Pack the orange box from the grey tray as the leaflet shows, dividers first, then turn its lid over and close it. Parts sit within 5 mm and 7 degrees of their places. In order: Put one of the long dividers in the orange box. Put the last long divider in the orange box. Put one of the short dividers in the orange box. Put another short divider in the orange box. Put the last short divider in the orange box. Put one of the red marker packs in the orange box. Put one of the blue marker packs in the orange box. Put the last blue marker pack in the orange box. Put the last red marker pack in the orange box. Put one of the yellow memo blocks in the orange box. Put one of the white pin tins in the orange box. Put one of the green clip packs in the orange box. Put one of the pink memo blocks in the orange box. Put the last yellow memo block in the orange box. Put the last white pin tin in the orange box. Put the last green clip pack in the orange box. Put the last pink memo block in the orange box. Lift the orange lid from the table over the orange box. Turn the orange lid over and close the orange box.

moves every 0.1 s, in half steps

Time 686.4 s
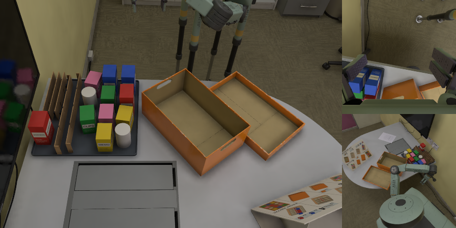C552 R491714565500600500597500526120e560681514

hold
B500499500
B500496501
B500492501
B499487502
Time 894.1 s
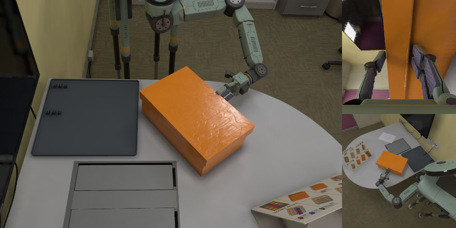C552 R569746465422500437500600500059e591711583

hold
hold
R504500503
R517500516
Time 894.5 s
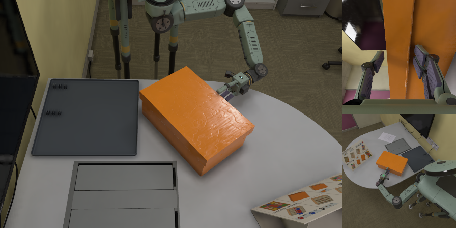C552 R570746466422500437500600500062e591711584

R535500529
R554500544
R565500552
R566500554
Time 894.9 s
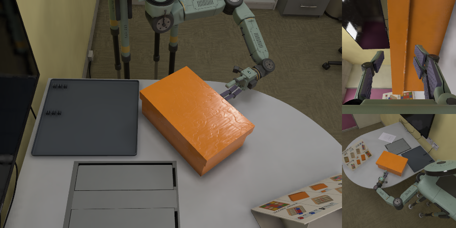C552 R580746474423500437500600500062e590711587

R561500550
R549500540
R534500528
R516500514
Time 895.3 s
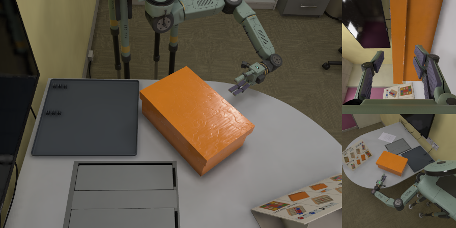C552 R591746483422500437500600500062e589712589

hold
hold
hold
hold
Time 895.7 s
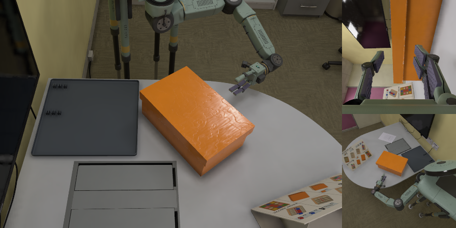C552 R591746483422500437500600500062e589712590

hold
hold
hold
hold
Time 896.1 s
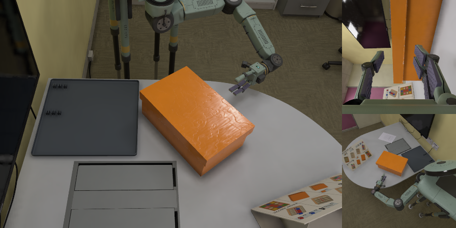C552 R591746483422500437500600500062e589712590

done
